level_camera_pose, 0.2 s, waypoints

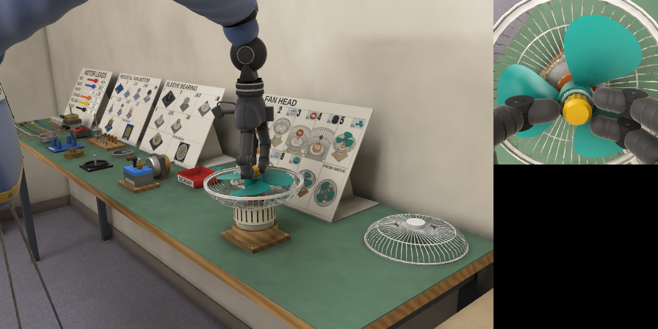R 1 332 1052, 0 100 0, 24 0 97, 29, tips 0 -27 159, 15 25 160, -15 25 160. Base. Camera 490, -1 28 96, 100 4 0
R500583513500600500524500597029t500500500i500500500m500500500 B500500500

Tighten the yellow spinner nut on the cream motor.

R500583513500600500447499585030i500501501m500500501
